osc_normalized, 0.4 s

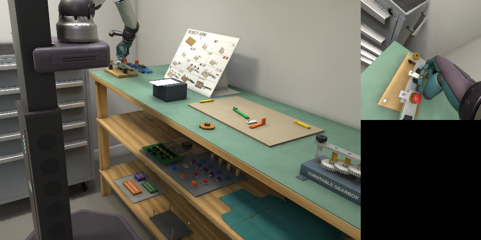R 471 549 922, 0 0 -100, 4 100 0, 0, tips 17 35 107, 19 56 108, 6 43 74, -10 40 66, -21 39 60. Base. Camera -318 -1189 1301, 53 77 -36, 83 -56 4

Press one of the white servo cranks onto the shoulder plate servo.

[-0.002, -0.001, -0.008, 0.000, 0.000, 0.000, 1.00, 0.009, 0.040, -0.022, 0.005, -0.030, -0.014, 0.001, 0.000, -0.017, 0.000, 0.000, -0.021, 0.000, 0.005, -0.019, 0.000, 0.000, 0.000]
